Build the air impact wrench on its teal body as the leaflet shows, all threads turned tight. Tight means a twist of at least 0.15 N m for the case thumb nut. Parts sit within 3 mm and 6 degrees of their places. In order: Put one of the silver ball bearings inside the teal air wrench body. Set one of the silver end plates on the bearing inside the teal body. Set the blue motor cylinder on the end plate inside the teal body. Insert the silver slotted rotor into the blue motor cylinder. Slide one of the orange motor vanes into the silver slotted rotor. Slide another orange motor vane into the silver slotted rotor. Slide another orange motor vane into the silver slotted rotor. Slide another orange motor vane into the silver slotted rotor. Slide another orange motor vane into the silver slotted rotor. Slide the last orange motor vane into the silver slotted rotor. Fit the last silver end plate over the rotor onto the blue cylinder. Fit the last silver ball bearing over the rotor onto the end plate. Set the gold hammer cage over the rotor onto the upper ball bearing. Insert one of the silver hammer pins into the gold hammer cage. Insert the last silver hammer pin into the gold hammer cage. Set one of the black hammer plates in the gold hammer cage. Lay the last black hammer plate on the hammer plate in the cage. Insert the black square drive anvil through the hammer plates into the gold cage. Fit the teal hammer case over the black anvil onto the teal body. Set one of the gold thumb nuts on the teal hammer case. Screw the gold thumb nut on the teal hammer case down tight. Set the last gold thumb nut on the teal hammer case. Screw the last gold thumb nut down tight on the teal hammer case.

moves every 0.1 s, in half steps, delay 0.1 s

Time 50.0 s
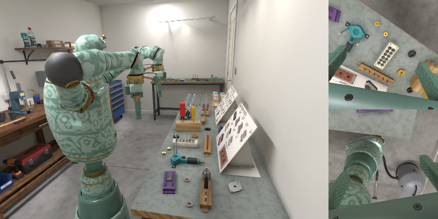C517 R471564443500600499511499401110e433511380 L491560520500600501489499599110e458505584

hold
R505504487e500518491
R511512465e500550478
R521524441e490578461
R529532421e483590462 L498498499
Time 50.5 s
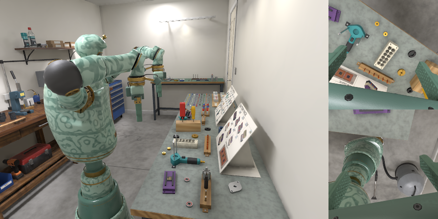C517 R473565438500600500511500401110e433516378 L491561520500600500489500599110e458505584

R532534411500500500500e477594466
R532534406e472580475
R528530413
R523524433
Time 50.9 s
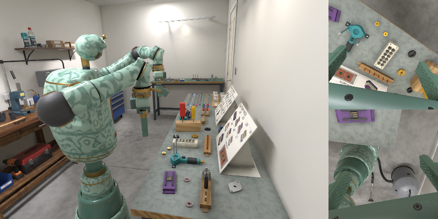C517 R479573419500600501511501401110e428534371 L491560520500600500489500599110e458505584

R515514458
R506506483
hold
hold
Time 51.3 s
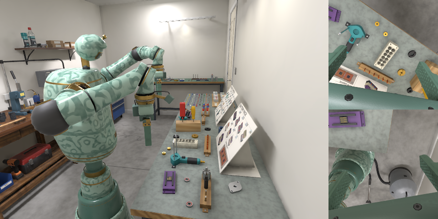C517 R482575411500600500511500401110e425539370 L491560520500600501489499599110e458505584

hold
hold
hold
R499498502
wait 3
B501501497
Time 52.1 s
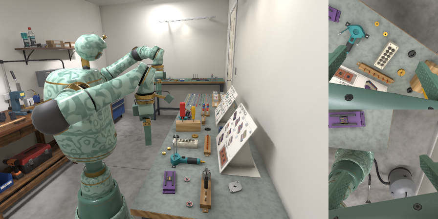C517 R482575411500600500511500401110e425539370 L491560520500600501489499599110e458505584

B503505490
B505510481
B508515471
B510520462
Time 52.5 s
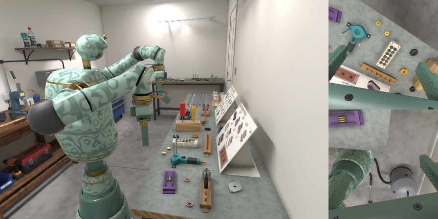C517 R480575411500600500507500400110e422539371 L493560519500600501493499600110e461505584

B513524453
B516528445
B518531438
B520534432
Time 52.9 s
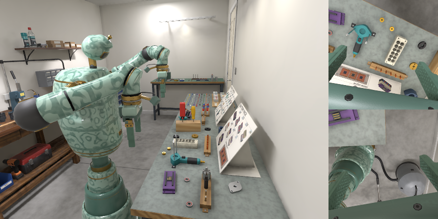C517 R470575410500600500492500400110e408539378 L499560515500600501507499600110e476505584

B522537426
B523539423
B524540420
B524541418
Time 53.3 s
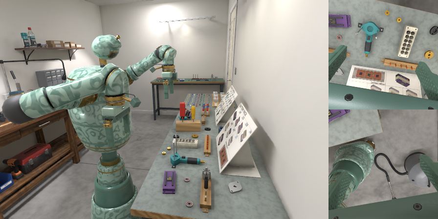C517 R455575411500600500471500404110e389539393 L507560507500600501529499596110e499505580

B524541417
B524540419
B524540420
B523539423
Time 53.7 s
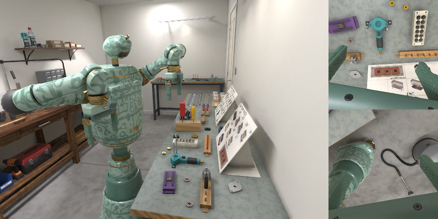C517 R440575415500600500448500414110e371539414 L513560496500600500552499586110e523505569

B522537427
B520534433
B518530439
B515526448
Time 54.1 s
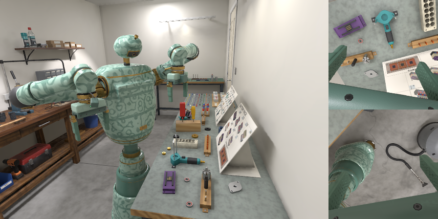C517 R428575423500600500431500427110e360539436 L517560486500600500568500573110e542505555

B512523455
B509518464
B507514473
B505509484
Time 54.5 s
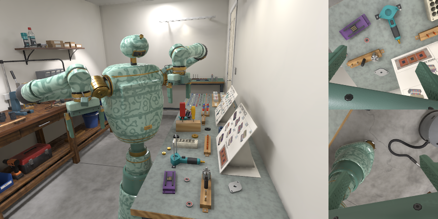C517 R422575428500600500423500436110e355539452 L518560480500600500577500564110e552505543

B502504493
hold
hold
hold
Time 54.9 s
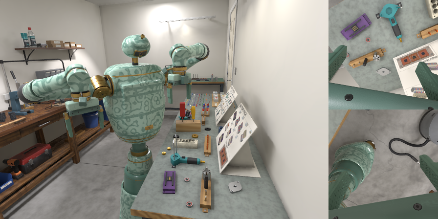C517 R421575429500600500422500438110e355539455 L518560479500600500578499562110e554505541

hold
hold
L502522492500498500492
L502548483500496500479
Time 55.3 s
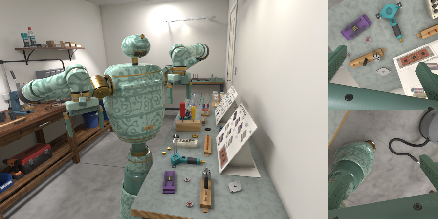C517 R421575429500600500422500438110e355539455 L518561478500600500578500562110e554505541

L503572472500494500500
L505586464499492502486
L507594461499490502500
L506598462500490500487
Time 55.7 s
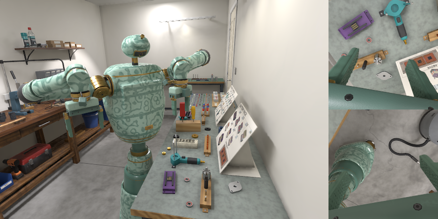C517 R421575429500600500422500438110e355539455 L519577472500600501575500566075e555513535

L504598462498492499500
L505598460497492501486
L507598461497492501500
L507596461498490499497
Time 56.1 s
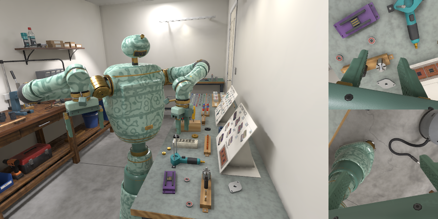C517 R421575429500600500422500438110e355539455 L520598463500600501570500571048e553527527

L505598460498490499500
L504598462498492499500
L506598462497492501500
L507598465498492499500
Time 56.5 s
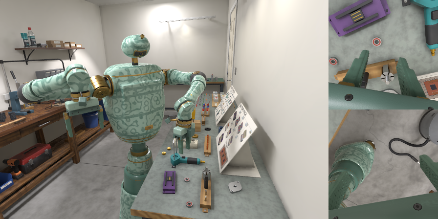C517 R421575429500600500422500438110e355539455 L521619455500600501566499575045e547542520

L505600473498494499500
L502598483498496499500
L501582494
L501564498
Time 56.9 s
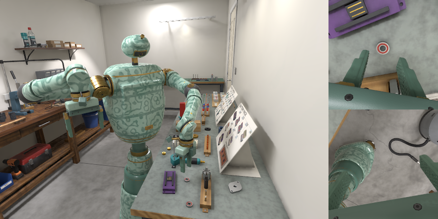C517 R421575429500600500422500438110e355539455 L522640450500600501563499578045e538559516

L501534498
L500512500
hold
hold
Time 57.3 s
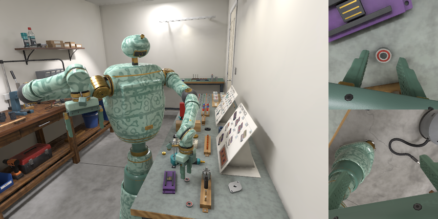C517 R421575429500600500422500438110e355539455 L522647450500600500563500578045e534565516

L500498500
hold
hold
L500498500
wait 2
L499498502
hold
L502506501
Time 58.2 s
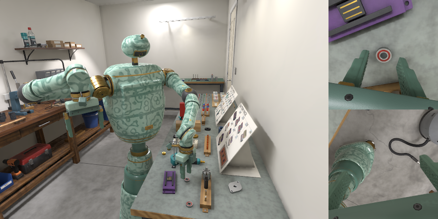C517 R421575429500600500422500438110e355539455 L522646450500600500563500578045e534565516

L504518500
L504526500
L502528501499500502500
L500520500
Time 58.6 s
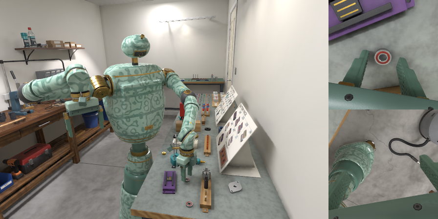C517 R421575429500600500422500438110e355539455 L523651450500600500563500578045e532567516

hold
hold
hold
L500500500500500500460
L500500500500500500460
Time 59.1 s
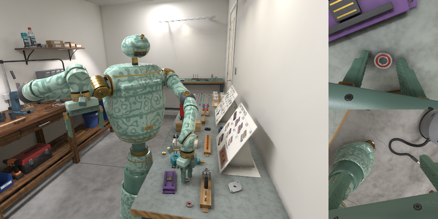C517 R421575429500600500422500438110e355539455 L523653450500600500563500578045e531569516

L499500502500500500468
hold
L502492501
L500480500
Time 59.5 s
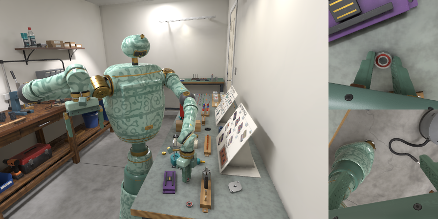C517 R421575429500600500422500438110e355539455 L523653450500600500563500578027e531569516

L500472500
L499470502
L499476502
L502488501e504486497
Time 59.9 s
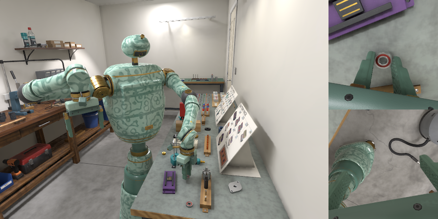C517 R421575429500600500422500438110e355539455 L523648450500600500563500578027e534566516

L500496500
hold
L499500502
hold
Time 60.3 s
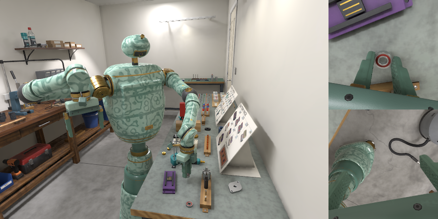C517 R421575429500600500422500438110e355539455 L523646450500600500563500578027e534564516

hold
L501500503
hold
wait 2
L499474502
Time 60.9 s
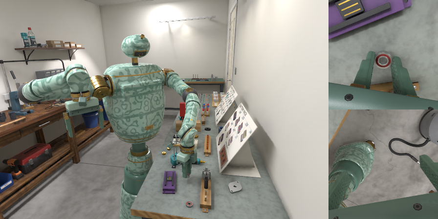C517 R421575429500600500422500438110e355539455 L523646450500600500563500578027e535564516

L499448502
L497424510500502500500
L494412524500508500500
L487412547500516500500
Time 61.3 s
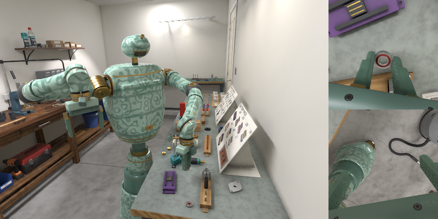C517 R421575429500600500422500438110e355539455 L522634451500600499564501577027e540558517

L481426569502524501500
L477430580502528501500e554430539
L477434585503530499500
L475440588503530499500
